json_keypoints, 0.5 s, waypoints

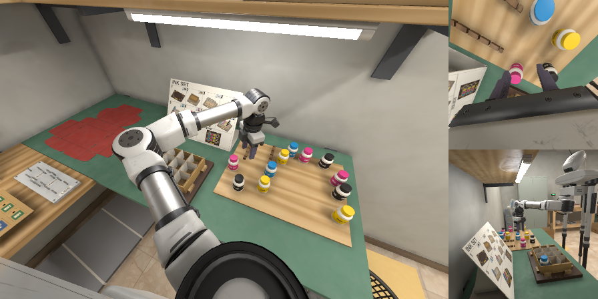R 717 32 143, -1 1 -100, -82 -58 0, 54. Base. Head 14 46. Camera 248 19 623, 68 17 -72, 24 -97 0
{"arm": {"points": [717.7, 30.8, 263.2, 747.2, 53.4, 143.3, 686.7, 10.6, 143.2]}, "base": [0.0, 0.0, 0.000], "head": [0.240, 0.799]}

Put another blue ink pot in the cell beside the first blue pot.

{"arm": {"points": [722.2, -72.0, 250.2, 751.7, -49.7, 130.2, 691.3, -92.5, 130.2]}, "base": [0.0, 0.1, 0.000]}
